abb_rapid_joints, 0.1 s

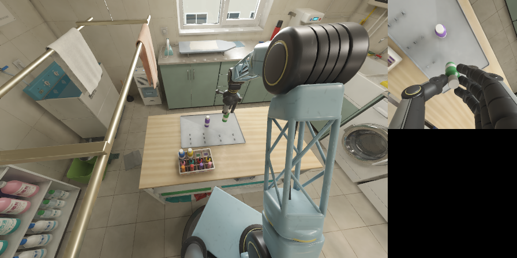R joints -36 36 -6 94 2 47 31, 684 374 216, 8 0 -100, 100 -2 8, 20, tips 0 -21 176, 30 17 177, 0 22 178, -30 16 177. Torso joints 552. Base. Head 31 53. Camera 4 242 874, 51 31 -80, 51 -86 0
MoveAbsJ [-36.3,35.8,-6.4,93.8,2.2,46.8,30.7], vmax, fine, tool0;
g_MoveTo 20.5;
Set_thumb [0.0,-21.4,175.6];
Set_index [30.3,17.4,177.1];
Set_middle [0.0,22.4,178.3];
Set_ring [-30.3,15.9,177.1];
Set_torso [551.6];
Set_base [0.0,0.0,0.0];
Set_head [30.9,53.3];

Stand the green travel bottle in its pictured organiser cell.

MoveAbsJ [-40.9,30.9,-6.5,102.8,1.5,43.4,35.2], vmax, fine, tool0;
g_MoveTo 5.8;
Set_thumb [0.0,-17.7,174.1];
Set_index [30.3,18.0,176.9];
Set_middle [0.0,16.1,176.5];
Set_ring [-30.3,15.5,177.0];
Set_base [0.1,0.0,0.0];
Set_head [30.8,53.3];
